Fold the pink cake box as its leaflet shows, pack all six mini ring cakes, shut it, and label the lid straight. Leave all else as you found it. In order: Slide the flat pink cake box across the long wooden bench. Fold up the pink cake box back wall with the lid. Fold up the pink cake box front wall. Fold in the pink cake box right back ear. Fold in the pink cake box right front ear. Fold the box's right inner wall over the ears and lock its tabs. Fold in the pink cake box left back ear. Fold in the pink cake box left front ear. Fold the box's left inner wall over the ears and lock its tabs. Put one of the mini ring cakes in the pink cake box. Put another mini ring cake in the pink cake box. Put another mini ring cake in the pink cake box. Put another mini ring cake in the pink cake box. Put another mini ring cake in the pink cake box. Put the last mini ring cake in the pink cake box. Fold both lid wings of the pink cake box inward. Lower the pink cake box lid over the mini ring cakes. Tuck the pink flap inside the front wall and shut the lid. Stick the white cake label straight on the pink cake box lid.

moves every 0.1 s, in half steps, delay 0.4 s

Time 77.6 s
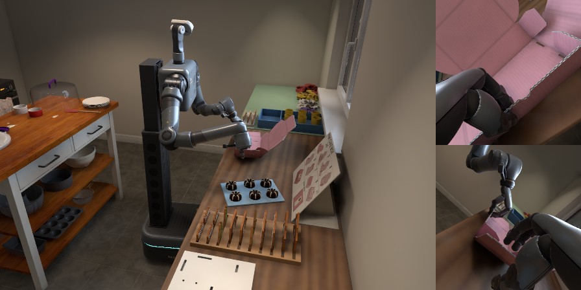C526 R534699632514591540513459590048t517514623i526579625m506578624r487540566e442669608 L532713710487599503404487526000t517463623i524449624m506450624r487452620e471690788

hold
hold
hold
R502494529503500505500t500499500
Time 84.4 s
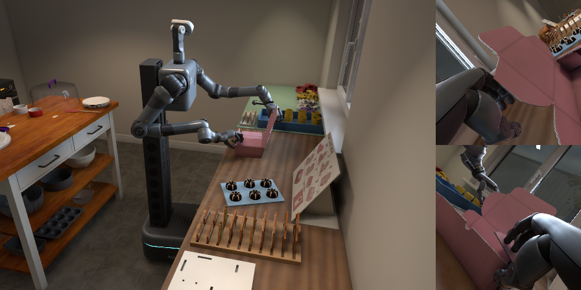C526 R528705677560577523571436528044t517518624i527582625m506576624r487541565e395676660 L589693733516587453473550582031t517477624i526429625m506429625r485429621e497668811

R508506502488500528500e529522529 L477494503
R510508502486500534500e540528515 L484498501
R512510501486500536500t500497500i500498500m500502501r500500501e546530487 L485500501
R508510500486496534500e549528462
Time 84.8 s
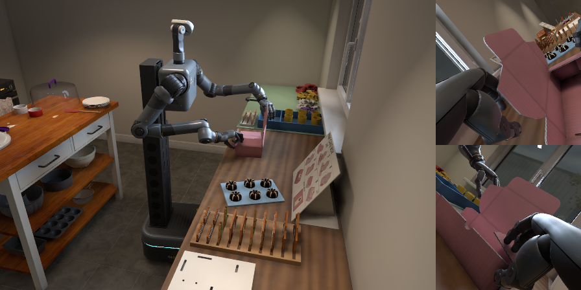C526 R529705677556580523574439530044t517518624i527581624m506576624r487541565e397677661 L579689735515587452473550582031t517477624i526429625m506429625r485429621e490668818

R503510497488490528500e546522451 Le501494506
R496510491494478517500m500502502e531510435 Li500499500
R492510488499468506500m500502502e518494418
R493508486502462502500e519488412 L500500500
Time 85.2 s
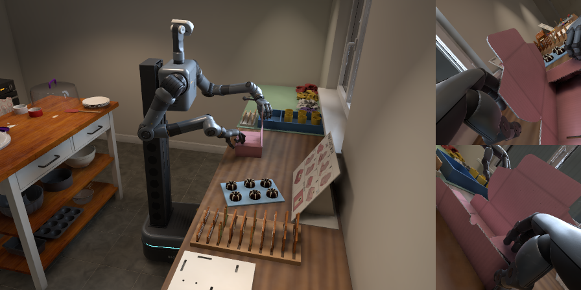C526 R530706677535592514585462536045t517517624i526579624m506577624r487541566e406683659 L576689735515587452473550582031t517477624i526430625m506429625r485429621e487668819

R497506485502460500500m500498500
R503504488502462500500m500496500
R506504491502462502500m500494499
R512504492500462502500
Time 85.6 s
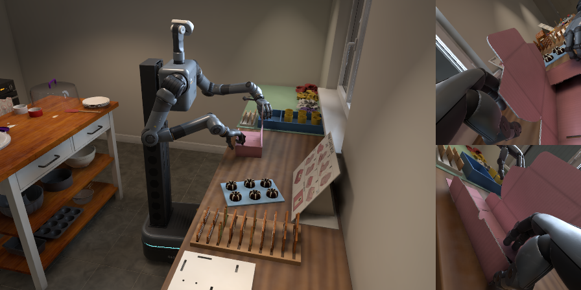C526 R528707675527595518577468554048t517516624i526578624m506582625r487541566e411683644 L576689735515587452473550582031t517477624i526429625m506429625r485429621e488667820

R516504493500462502500t500503500i500498500m500498499
R520502494500462502500t500504500m500498500e568498462
R523502497500464502500t500507500i500497500m500498500r500500499
R516502499502478500500t500505499r500500498
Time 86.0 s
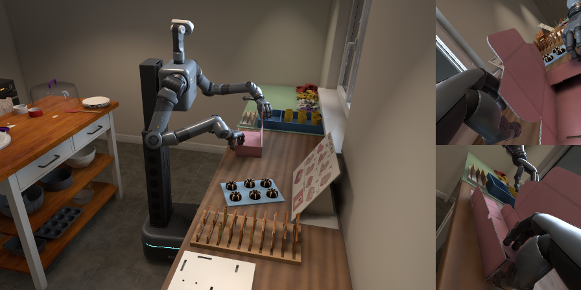C526 R529707674521594525559467574047t517515624i526578624m506580625r487541566e420680628 L576688735515587452474550582032t517477624i526429625m506429625r485429621e488667820

hold
Rt500497500m500497500r500500501 L498500500
hold
Rm500496500
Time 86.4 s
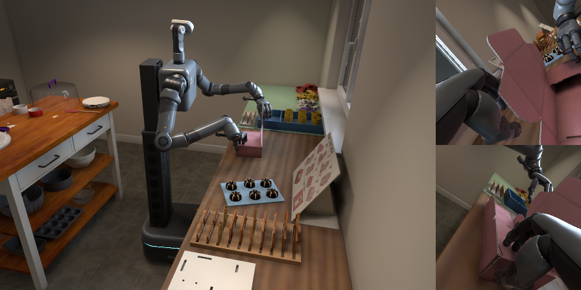C526 R533708673514594530539467586039t517521623i526576625m506578624r487541565e433680622 L576689735515587452473550582032t517477624i526429625m506429625r485429621e488667820

hold
Rm500496500
R502502498498496502500t500502500i500498500m500499500
R515502499500484502500t500506500i500497500m500497500
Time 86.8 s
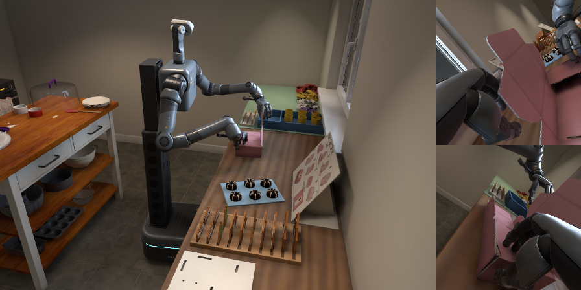C526 R533707673514594530539467586041t517519623i526575624m506577624r487541566e433680622 L576689735515587452474550582032t517477624i526429625m506429625r485429621e488667820

R527502498502470500500t500507499r500500498
R536504496502464500500 Li500501500
R538504494502466500500t500498500i500501500m500498500r500500501
R523502497502480500500t500496501i500501500m500498500 L500502500
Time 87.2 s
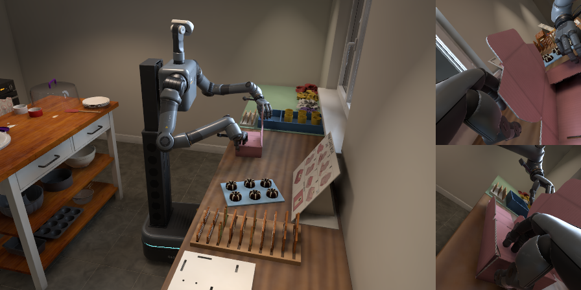C526 R534708673512594530535467588038t517520623i526574624m506576624r487541566e436680621 L576688735515587452474550582032t517477624i526429625m506429625r485429621e488667820

R508502500t500495501m500497500
Rt500498500
hold
Li500499500
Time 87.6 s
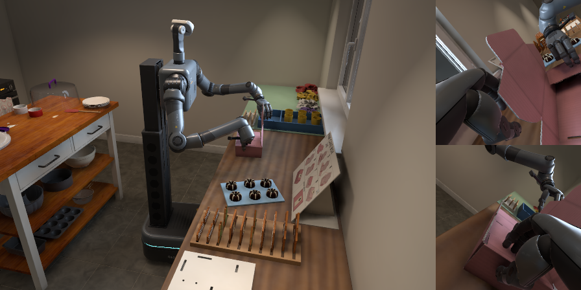C526 R540708673505594534514466593035t517522623i526573625m506574624r487540566e451678619 L576689735515587452473550582031t517477624i526430625m506429625r485429621e488667820

R500502500498500500500t500502500i500498500m500499500
R506504499490498500500t500504500i500496500
R514508501481498502500i500496500m500500501
R518512502479498504500t500504500i500501500m500499500
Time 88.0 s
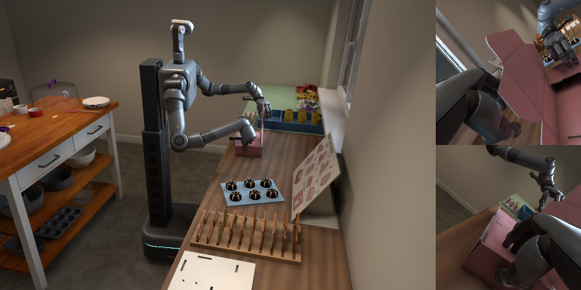C526 R540708673505594534514465593037t517520623i526573625m506574625r487541567e451678619 L576689735515587452474550582031t517477624i526430625m506429625r485429621e488667820

R518512500477496503500t499500500i500501500m500499500
R515512499477498503500t500505499i500496499m500496498r500500499 Li500501500
R510514500475500503500r500500498
R504514499477500503500
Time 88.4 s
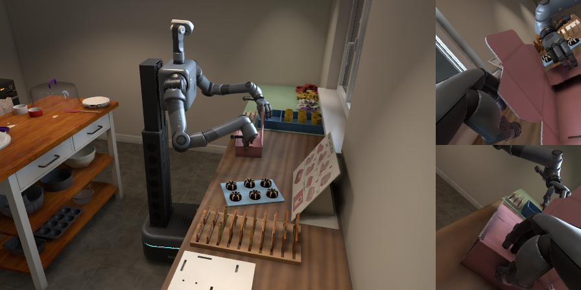C526 R542709673503597524512476596033t517523623i526571625m506574625r487541567e456677618 L576689735515587452474550582032t517477624i526429625m506429625r485429621e488667820

R502512498479500504500i500498500m500498500r500500498 L503500505
R502510498485500501500 L515502536500498500500
R500506498492500500500 L527504571500496500500
R498506498t500502500i500497500 L513508581504498501500
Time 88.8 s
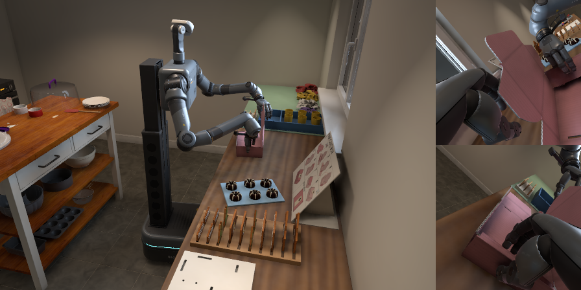C526 R544712672501600507511493599028t517526623i526570624m506571623r487541565e461675617 L576689735515587452474550582031t517477624i526430625m506429625r485429621e488667820

R498506498498500502500t500502500m500498500 L487514567508500502500
L450522532514504503500
Rt500503500m500498500 L423528498517506506500
Ri500497500m500498500 L417536468521506507500
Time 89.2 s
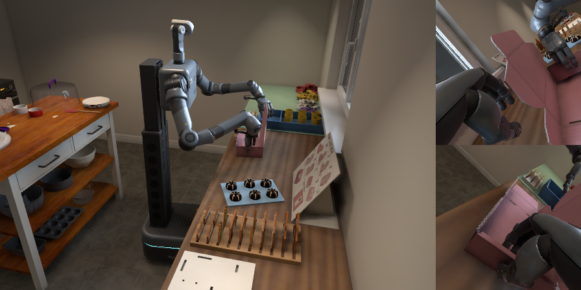C526 R545713672500600499511501599026t517528623i526569624m506570624r487541564e463674617 L579690747516587453472549583031t517477624i526430625m506429625r485429621e486666822

Rt500504500r500500499 L428540447525506507500
Rt501505499i500495500m500497500 L444546430527504508500
Rt501507498i500495499m500496499 L460548422527500508500
Rt501508498i500494499m500495499r500500499 L467552417529500508500
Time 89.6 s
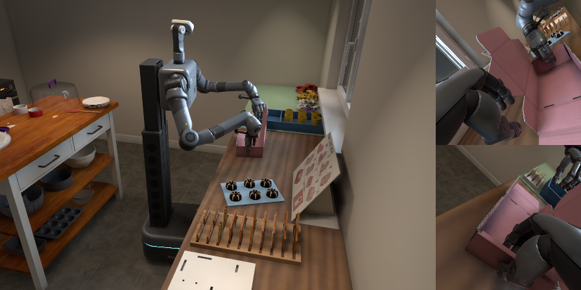C526 R545713672500600498511502599023t517529623i525568624m506569624r487541564e463674617 L567695750512592462473540588031t517477624i526430625m506429625r485429621e479664827

Rt501509498i500494499m500495499 L472556420529500506500
Rt501509498i500494499 L482558441523500505500
Rt501510497i500494498m500496498r500500499 L492558461518500504500
Rt501511497i499492498m500495498 L498546483510500502500
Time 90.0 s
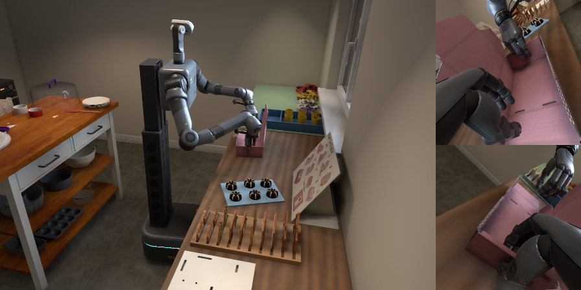C526 R544714671499600498511502599019t517531623i525566624m506567624r487541563e463674617 L554707733504599484473516595031t517477624i526430625m506429625r485429621e483665824

Rt501512497m500494498 L499532496
Rt501513496i499491498 L500516500
Rt502515495m500494498r500501499 L500510502
Rt502516495i499490497m500493498
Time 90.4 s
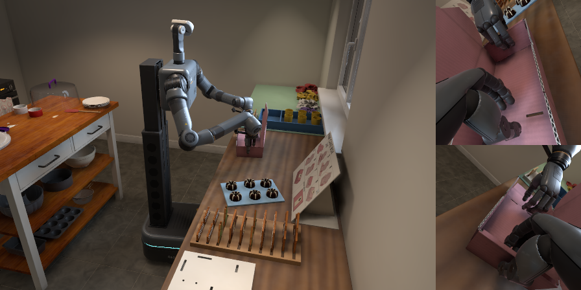C526 R544714671499600498511502599016t517532622i525565624m506565623r487541562e463674617 L552719724500600498473502596031t517477624i526430625m506429625r485429621e489671815

Rt502517495
Rt502518494i499489497m500492497r500500499
Rt503519494
Rt503520493m500492497
Rt503521492i499488496m500491496
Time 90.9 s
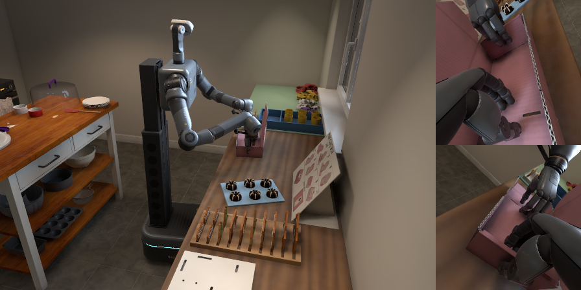C526 R544713671500600499511501599015t517532623i525564625m506564624r487542561e463674617 L552720724501600499473501596032t517477623i526430625m506429625r485429621e489671815

hold
Rt503523491i499487495m500490496r500500499
Lt501499500
Rt503525490i499486495m500489496
hold
Rt504526489
Rt504527489i499485495m500488495r500501499
Rt504528488
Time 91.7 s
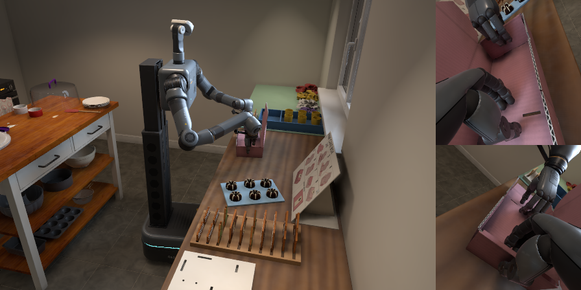C526 R544713671500600499511501599015t517533623i525564624m506564624r487541560e463674617 L552720724501600499473501596032t517478623i526430625m506429625r485429621e489671815

hold
Rt505530487i499485495m500488495r500500499 Lt501498501
R502500500502500498500
R500500498515500497500t505531486i499485494m500488495
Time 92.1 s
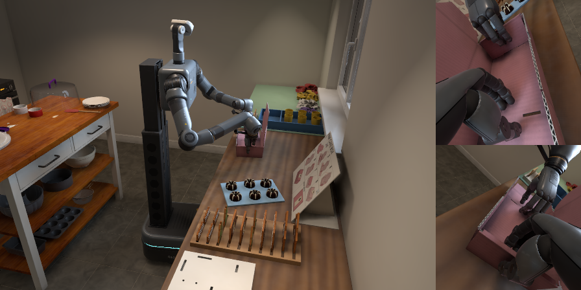C526 R544713671500600499511501599013t517533622i525563624m506563624r487542559e463674617 L552720724501600499473501596032t517478623i526430625m506429625r485429621e489671815

R499500496529500496500t505532485i499483494m500487495
R501500496536500496500t505531485i499483494m500487495
R501502494536500496500t505532484m500488494r500500499 Lt501497499
R501502494536500496500t506533483m500488494
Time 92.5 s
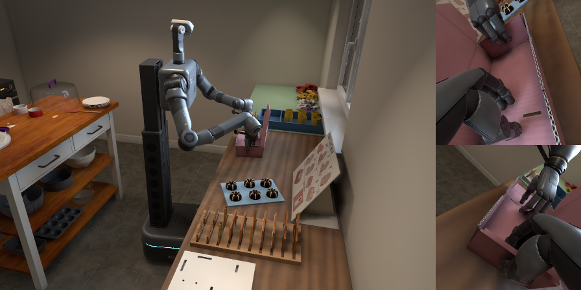C526 R544714671501600503511497599006t517537622i525559624m506560623r487542558e461674617 L552720724501600499473501596032t517478624i526430625m506429625r485429621e489671815

R501502494533502497500t506533482i499484492m500487493
R501502496520502500500t506533482i499483492m500486492
Rr500500498
hold
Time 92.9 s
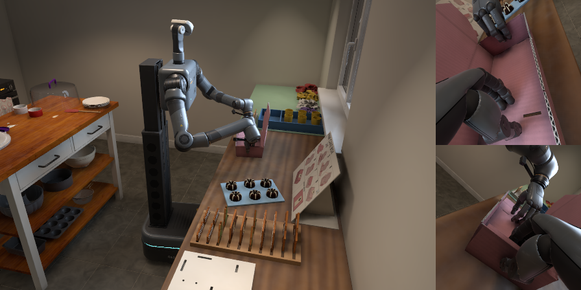C526 R544713670504596529510471595003t517538622i524558624m506558623r486543558e456677618 L552720724501600499473501596032t517478624i526430625m506429625r485429621e489671815

hold
R502502502489500504500t506530484i499483492m500486492
R503502505474500505500t505523489i499487494m500490494
R503504505468502505500t503516494i499490496m500493496
R503506505468502507500t503512496i500492497m500495497 Lt501497500
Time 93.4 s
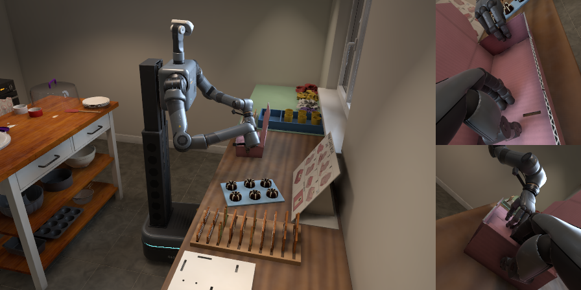C526 R544713670505593536510464593003t516539621i525558624m506559624r486544558e455678619 L552720724501600499473501596031t517477623i526430625m506429625r485429621e489671815

R503508505468500507500t502509497i500494498m500496498
R503508503470500506500t502508498i500495498m500497498 Lt501497500
R502508500481500504500t502507498m500498499
Rt501506499i500496499m500499500
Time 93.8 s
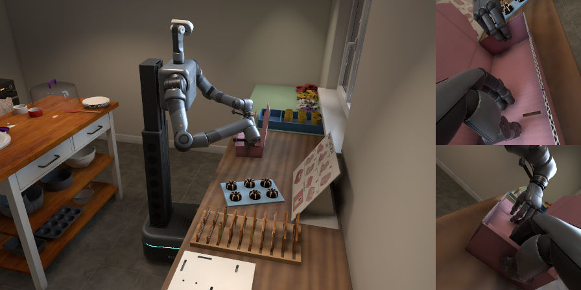C526 R544713670503598518511482598004t517539621i525559624m506559624r486543556e458675617 L552720724501600499473501596031t517477623i526430625m506429625r485429621e489671815

Rt501506498i500497499
hold
Rt501505498i500497499
R503512497t501504499m500499499
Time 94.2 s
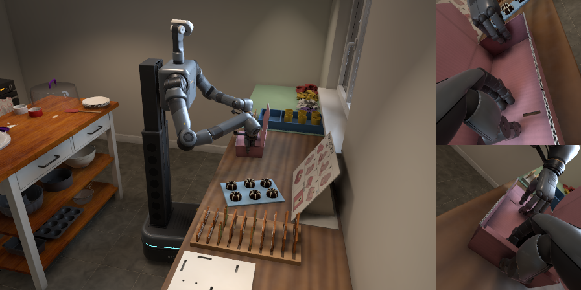C526 R544714670501600500511500599005t517537622i525559624m506559623r486543556e462673616 L552720724501600499473501596031t517477624i526430625m506429625r485429621e489671815

R503516497 Lt501498500
R501518496
R501522496m500499500
R501526496
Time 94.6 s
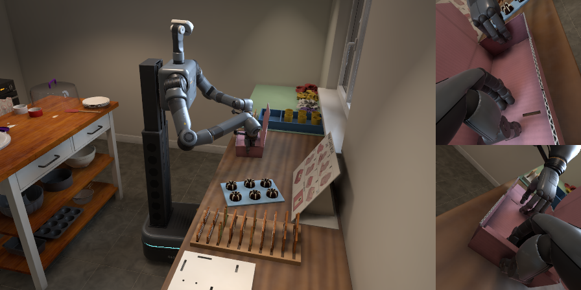C526 R544714670500600500511500599006t517537622i525559624m506560623r486543556e462673616 L552720724501600499473501596031t517477624i526430625m506429625r485429621e489671815

R501528494
hold
Lt502499500
hold
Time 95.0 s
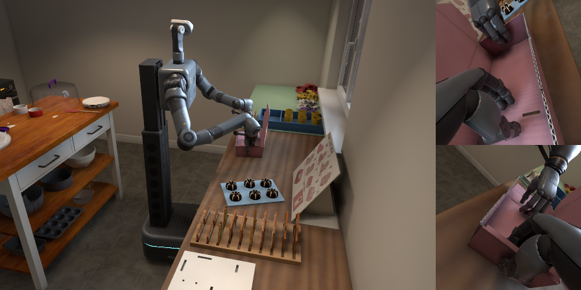C526 R544715671502600500511500599006t518536623i525558624m506559623r486543555e462674616 L551720724501600499473501596031t516476624i526430625m506429625r485429621e489671815

hold
R501510496 L502472498
R502498498t501516495i499493498m500495498r500499503 L502436502t503500500
R502496500t503528487i499486495m500488495 L506420518496498499500t500501500
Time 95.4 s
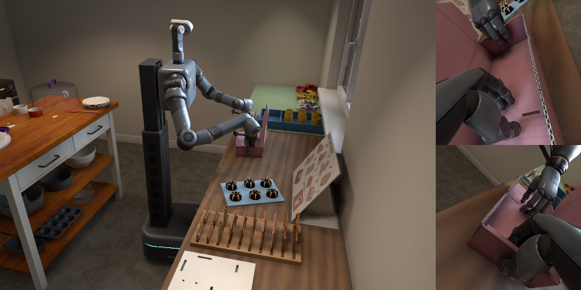C526 R544715671503600500510500599006t518536623i525558624m506559623r486543555e461674616 L551720724501600499473501596030t516476623i526430625m506429625r485429621e489671815

Rt505535481i498482492m500484492 L502426537492494498500t499501500
Ri498481491r500500501 L502440558488492497500
Rt505535481i498479491m500483491 L505452571485490495500e449474548
L508458575485490495500e441474546
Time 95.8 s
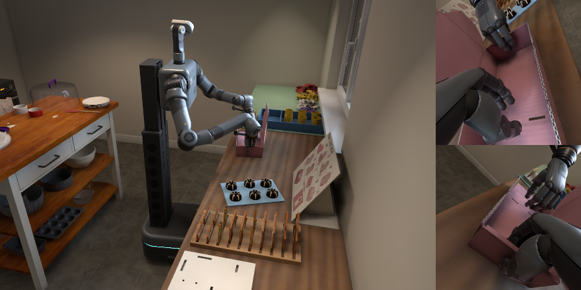C526 R545714670501600500511500599004t517538622i525558624m506559623r486542556e462674616 L552709725501600498472502596030t518476623i526430625m506429625r485429621e490668818

R501502494 L511462570486492497500
R495502474500506500500r500501500 L534474530488496497500
R490500453500512500500e470500487 L560486488492502498500
R488500440500514502500 L570492468494504499500
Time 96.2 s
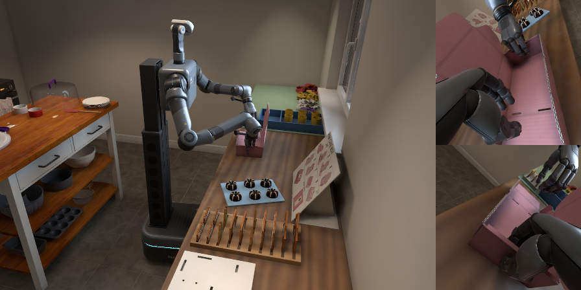C526 R544714671500600500511500599003t517538622i524558624m506558623r486542557e462673616 L553697740505599488466514593031t517476623i526430625m506429625r485429621e480662828

R489502438500514502500 L571494464497504497500
R488502442500514500500 L570492468497504497500
R487500448500512500500t505528487i499485494m500487494 L565492473495504497500
R491500467t501510497i500495498m500496498 L538496484
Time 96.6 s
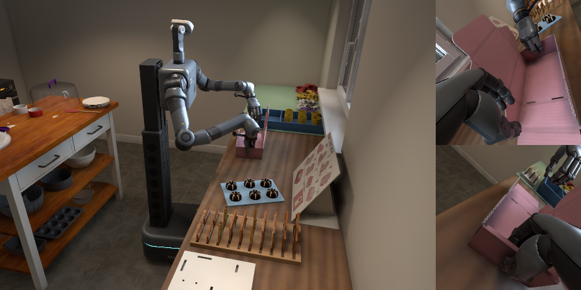C526 R543714662500600500518500598003t517538622i524557624m506558623r486543557e457673614 L564693741507598480466521592031t517476623i526430625m506429625r485429621e485661826

Rt500499500i500501500m500501500 L511500494
Rt500499500i500501500m500501500
Rt500499500i500502500m500502500
Rt500499500i500502500m500502500 L500500502
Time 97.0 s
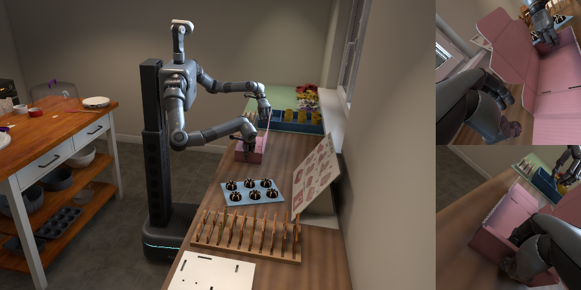C526 R540714651500600501526499597004t517537623i524558624m506558623r486544557e451671611 L577692735507597477469524592031t517476623i526430625m506429625r485429621e496662819

Rt500494500i501506500m500506500r500499501
Rt500489500i501509500m500509500r500499505
Ri501507500m500507501
Rt500494500r500498507
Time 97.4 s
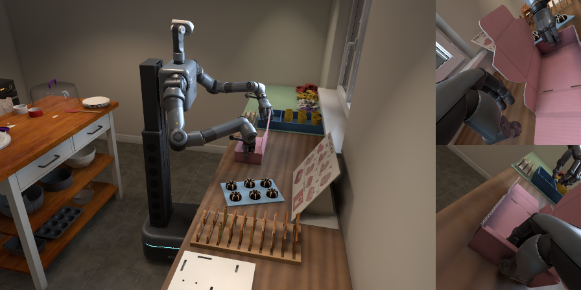C526 R540714651500600500526500597009t517535623i525560625m506561624r486544557e451671611 L577692735508597477469524592031t517476623i526430625m506429625r485429621e496662819

Rr500499505
Rr500499504
Rr500499505
Rr500499506
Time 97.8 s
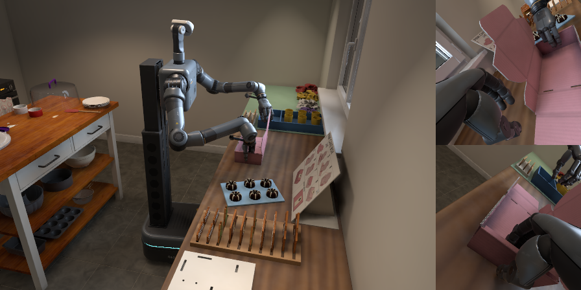C526 R541714651500600500526500597027t517525623i525568624m506569624r487542561e451671611 L577692735508597477469524592031t517476623i526430625m506429625r485429621e496662819

Rr500500506
Rr500500506
hold
R500508500500500502500
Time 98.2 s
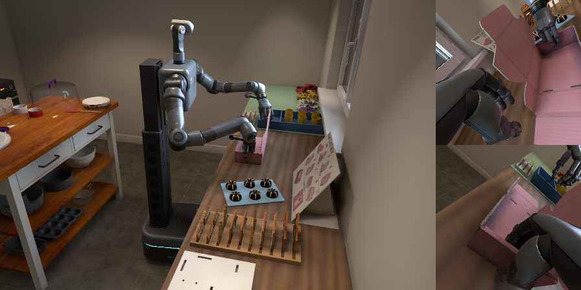C526 R541714651501600500526500597028t516524623i525568625m506569625r487540566e451671611 L577692735508597477469524592031t517476623i526430625m506429625r485429621e496662819

L504500499
hold
Rr500501503
L502502500
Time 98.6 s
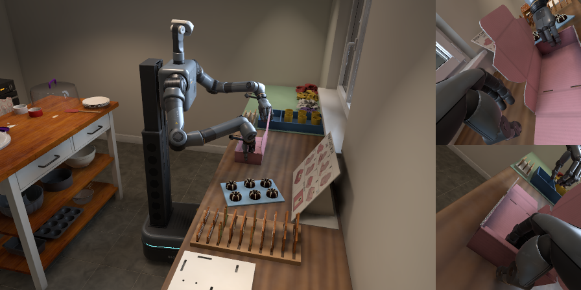C526 R540713651501600500526499597028t516524623i525568625m506569625r487539568e451671610 L577692735508597477469524592031t517476623i526430625m506429625r485429621e496662819

Rr500501502
R500504500 L502498500
R500494500e503488503 L502486500e500484500
R500476502r500501501e503470505 L500470500e500468500
R500458502r500501498e502458500 L500456500e500456500
R498446502e502454498 L498448500e502454500
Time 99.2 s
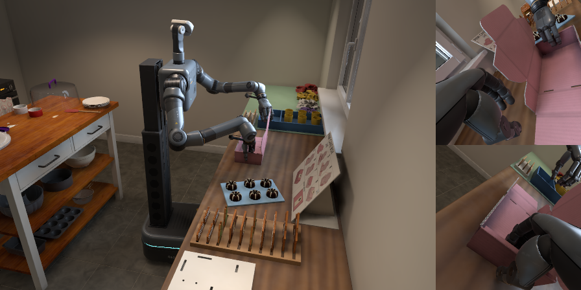C526 R540713651501600500526500597028t516524623i525568625m506569625r487539568e450671610 L577692735508597477469524592031t517476623i526430625m506429625r485429621e496662818

R498450500r500500498e500456498 L498450500e502456500
R500456498e500458498 L500456500e500458500
R502462500e500460500 L502460500e500460500
R500462500r500500499e500460500 L500462500e500460500
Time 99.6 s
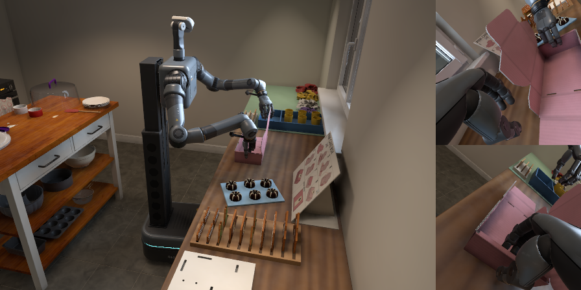C526 R541707651500600500526500597028t516524623i525568625m506569625r487540569e451663611 L578684735508597477469524592031t517476623i526430625m506429625r485429621e496654819

R500462500e500460500 L500464500e500460500
R500458500e500460500 L498460500e500460500
R500464500e500462502 L500462500e498462500
R500476500e497464503 L500474500e496466499
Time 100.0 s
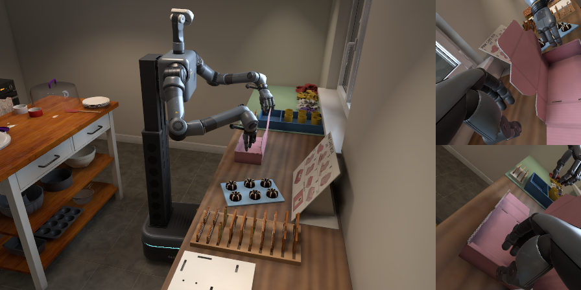C526 R541697651500600500526500597028t516524623i525568625m506569625r487540567e451654610 L578674735508597477469524592031t517476623i526430625m506429625r485429621e496645819

hold
R500498500
hold
R500498500
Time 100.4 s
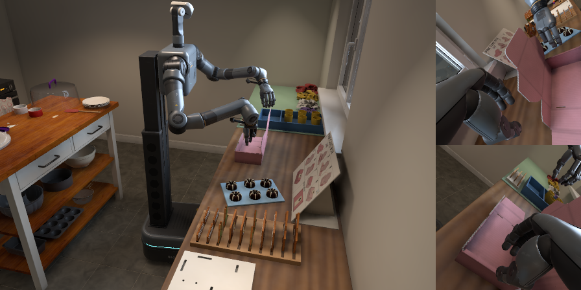C526 R541688651500600500526500597028t516524623i525568625m506569625r487540567e451645611 L577666735508597477469524592031t517476623i526430625m506429625r485429621e496636819

hold
R498500502500504500500t500498501i500502500m500502500 L500502500
R492502507500518500500 L502514500502498500500
R489506512500532500500 L506524501503496503500
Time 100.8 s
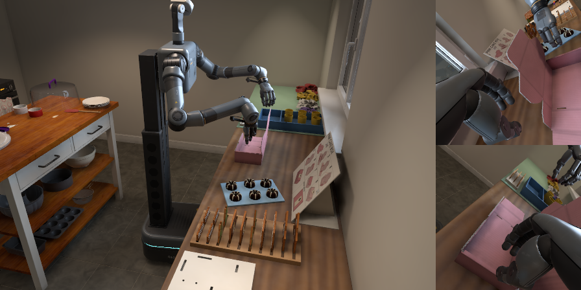C526 R541688651500600500526500597028t516524623i525568625m506569625r487540567e451645611 L577666735508597477469524592031t517476623i526430625m506429625r485429621e496636818

R486510515500536500500 L505528503505496503500
R484510515500538500500 L505530503506496501500
R484510515500538498500 L508530502506494501500
R486508515500536498500 L508530502505494503500
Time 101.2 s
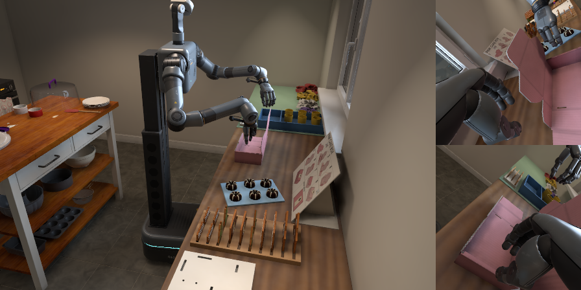C526 R540689652500600500535500594031t516523624i526570625m506570625r487540567e447646612 L578668735508597478468523592031t517476623i526430625m506429625r485429621e496636818

R488508516500536500500 L508528502506496501500
R488510516498538500500 L506530499506496501500
R488510516498538500500e462524541 L508530500506494501500
R488508516500536498500 L508528502506494501500
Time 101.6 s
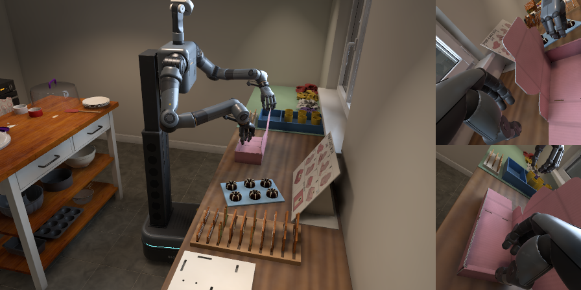C526 R536691655500600500560500580032t516522624i526570625m506571625r487540567e437649616 L579674736506598483464518591031t517476623i526430625m506429625r485429621e497638816

R488508518500536498500 L506528501505496503500
R490508518498536498500 L506528501503496503500
R492508519498538498500 L508530502504496501500
R492506519500536498500 L508530502506496501500
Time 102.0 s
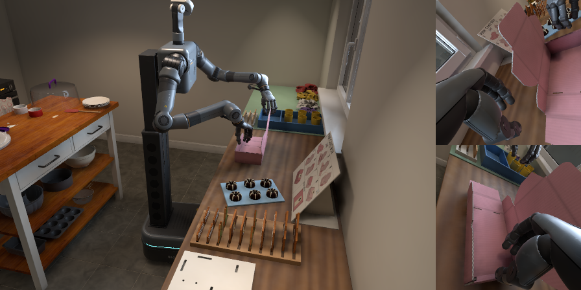C526 R534692659500600500580500560032t516522624i526570625m506571625r487540567e429654624 L581681736505599487460514591031t517476623i526430625m506429625r485429621e498639814

R491506521500536498500 L508530502506496501500
R492506519498536498500 L506530501506496501500
R492506519498536498500 L506530501506494501500
R492508519498538498500 L508530500505494503500
